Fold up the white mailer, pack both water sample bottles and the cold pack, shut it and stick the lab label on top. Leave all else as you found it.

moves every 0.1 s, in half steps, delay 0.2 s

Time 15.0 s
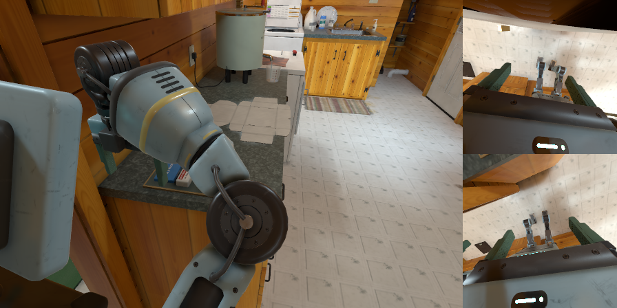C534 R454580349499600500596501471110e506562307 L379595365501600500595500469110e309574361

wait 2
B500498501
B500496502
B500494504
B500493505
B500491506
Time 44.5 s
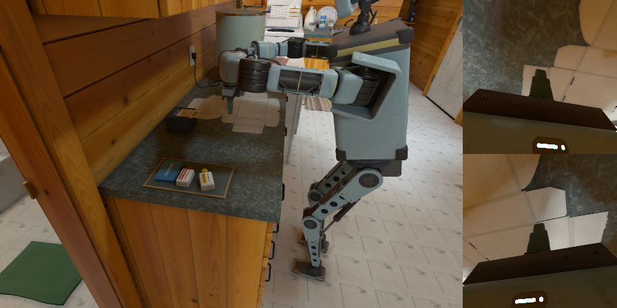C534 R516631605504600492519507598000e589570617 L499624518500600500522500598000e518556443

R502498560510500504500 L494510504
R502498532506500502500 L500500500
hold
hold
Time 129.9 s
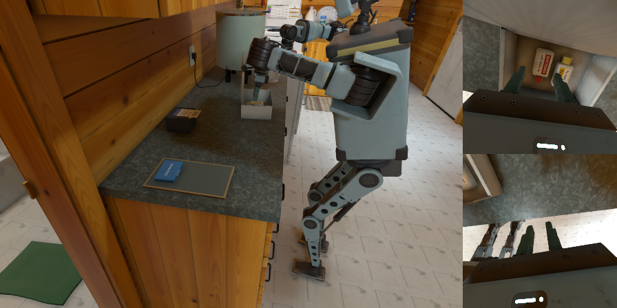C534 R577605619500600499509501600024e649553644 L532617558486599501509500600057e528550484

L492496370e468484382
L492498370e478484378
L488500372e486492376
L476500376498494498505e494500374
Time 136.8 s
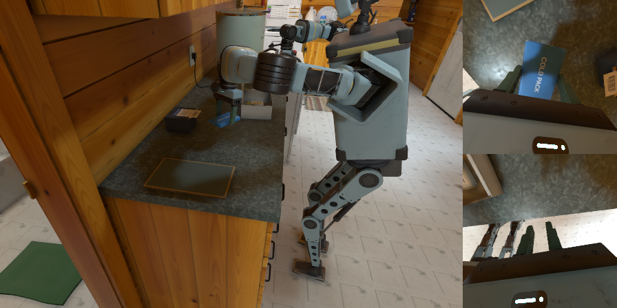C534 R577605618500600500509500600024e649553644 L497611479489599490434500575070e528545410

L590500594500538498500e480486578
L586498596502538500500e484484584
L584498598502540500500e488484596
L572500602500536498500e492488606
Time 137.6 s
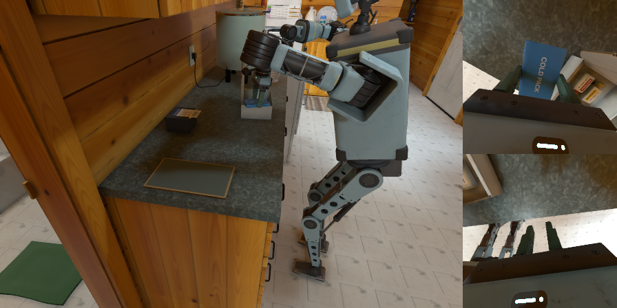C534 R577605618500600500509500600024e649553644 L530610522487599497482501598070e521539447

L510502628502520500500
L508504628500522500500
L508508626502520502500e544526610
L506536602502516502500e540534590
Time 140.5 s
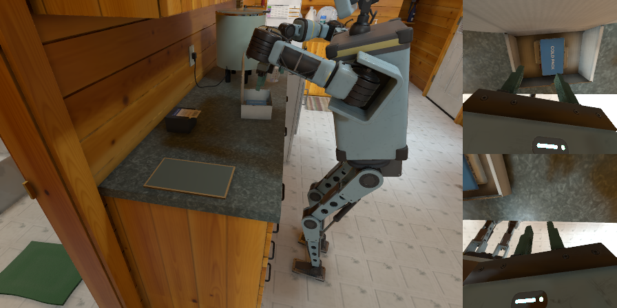C534 R571602615497600498490502599029e644552643 L536604555486599508544499590061e527541476

R440468466494442510505 L484474440500564500497
R438470468494442510500 L482478444502564502500
R438472468494442510503 L478482444502566502495
R438470466496442510500 L476480444502566502500
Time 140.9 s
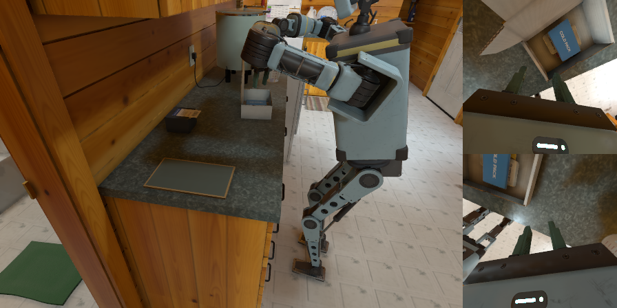C534 R558595608492599491449503586034e633548641 L534596540490598516580498559053e522540456

R438470466496442510500 L474480444502564502496
R438470466494442510500e440490474 L476480444502564502500e500516432
R448474470494450508500e448490474 L476482444502564502496e504512440
R470484484498470506500 L476480444502566502500e506512442
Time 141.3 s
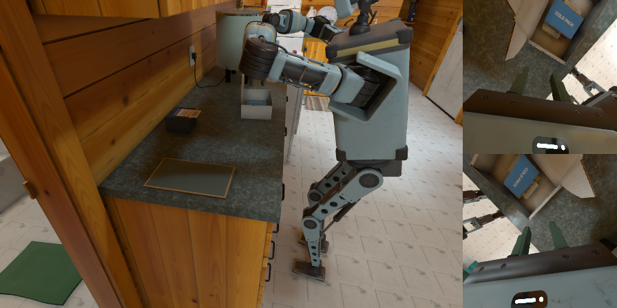C534 R544589601490598484417501556037e620547637 L529592527497598521599500515044e520544439

R492496496500490502503 L478482452502558500500
L488492474500532500500
hold
hold
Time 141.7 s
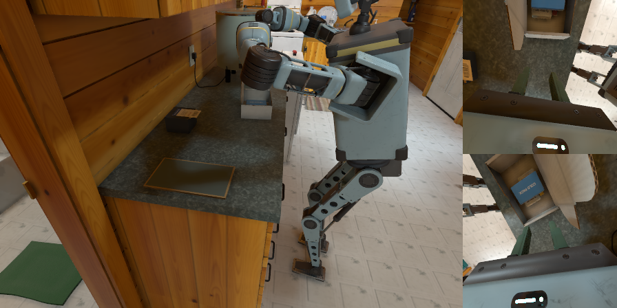C534 R537585597491597479406499534039e613546633 L524588515506597522595501470040e521547427

L500500500500500500500
hold
hold
hold
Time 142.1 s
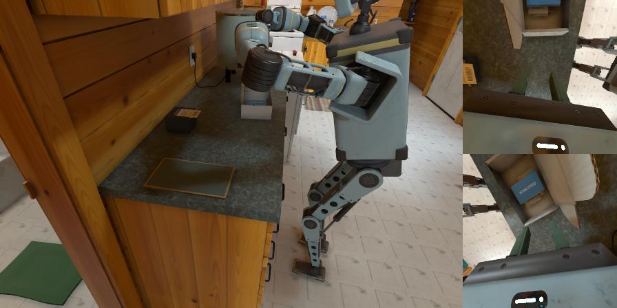C534 R537585597491597479406499535040e613546633 L523587515507597522594501465040e521547427

hold
hold
hold
R500498500
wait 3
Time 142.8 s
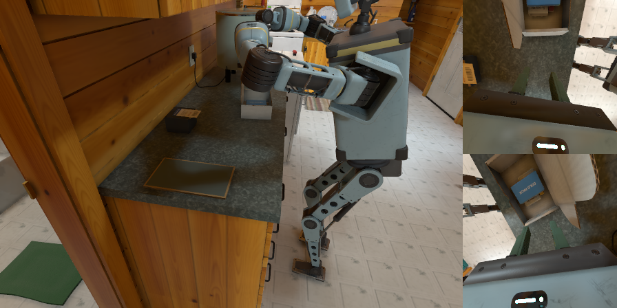C534 R537585597491597479406499535040e613545633 L523587515507597522594501466040e521547427

hold
B498496503
B496491507
R502500502 B493485511
B491480515
B489475519
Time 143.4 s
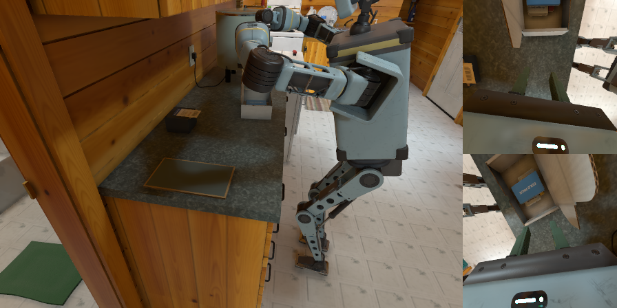C534 R537585597492598480406499534040e613545634 L524588514507597522594501466040e523547427

B487471522
B485468523
B484465526
B484464527
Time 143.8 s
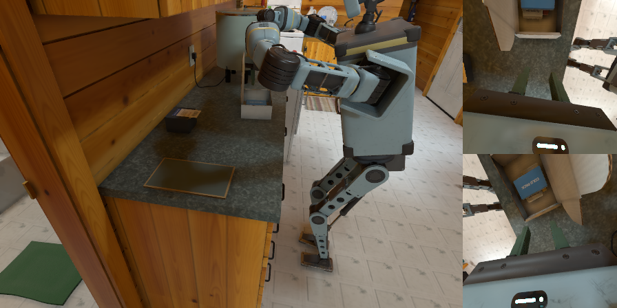C534 R540585599493597479404499529040e614545640 L532587516505597522596501471040e535547429

B484463528
B484464527
B484464527
B485466525
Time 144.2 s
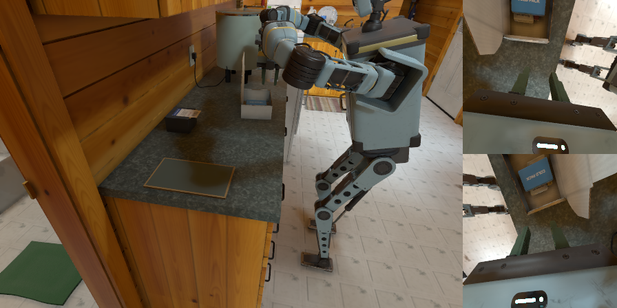C534 R545585603494597478402499521040e615545650 L543587520503597522598501479040e554547433

B486469524
B488473521
B490477518
B492481514
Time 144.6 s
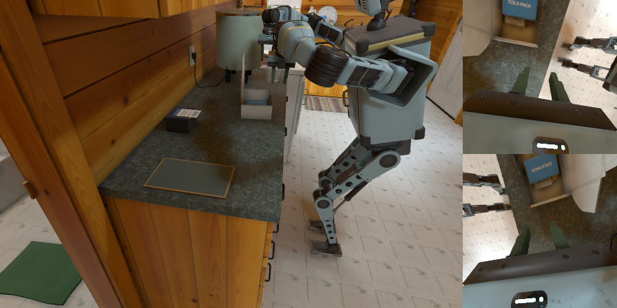C534 R549585607496597478401499514040e615545659 L554587524502597523599501487040e571547438

B494487510
B496493505
hold
hold
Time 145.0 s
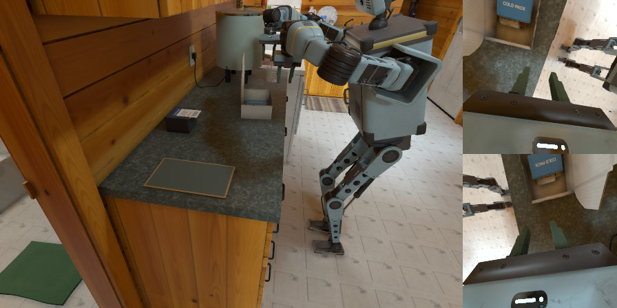C534 R551585610497597478400499509040e615545664 L559587527501597523600501491040e580547441

hold
hold
hold
hold
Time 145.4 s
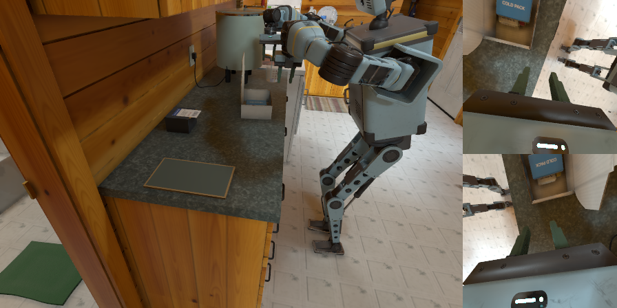C534 R551585609497597478400499509040e615545664 L560587526501597523600501491040e581547441

hold
hold
R450500494500500498497 L450496508
R402500490 L402494516500500498497
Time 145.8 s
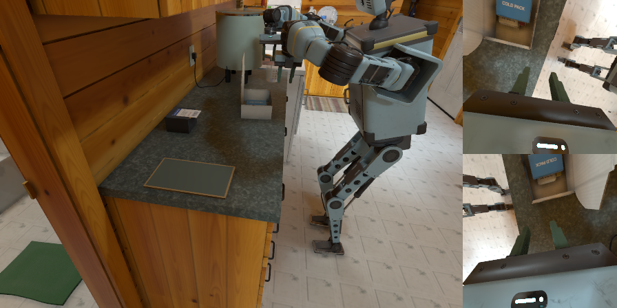C534 R551585610497597478400499509040e615545664 L560587527501597523600501491040e581547441

R390504488500500496500 L386496518500500496500
R404502490e438498414 L396496516e476498558
R418498490500502498500e446496410 L408492514500502500500e480492560
R434496492 L410490514500502500500e482492568
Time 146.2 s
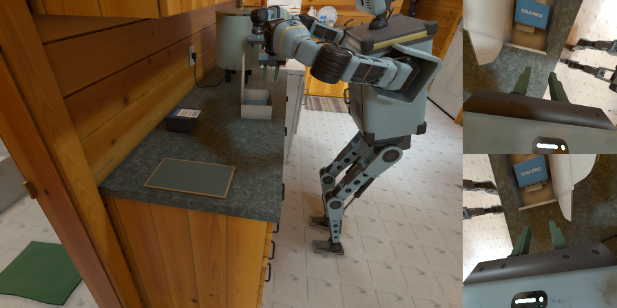C534 R533585608500597477400502509037e605546653 L541586529503597523600499491037e577549449

R444502494500500500500 L406494516e480494582
R458502498 L408496516498500498500e488492590
R480502498 L422496514
R496500500 L446494510
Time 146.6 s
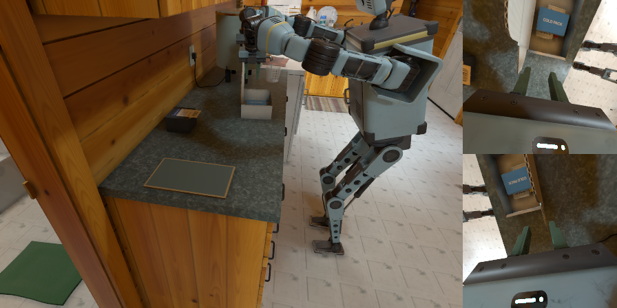C534 R520585606501597477400503509037e595546634 L521585532505597522599497490037e573547464

L476498504
hold
hold
L498500500
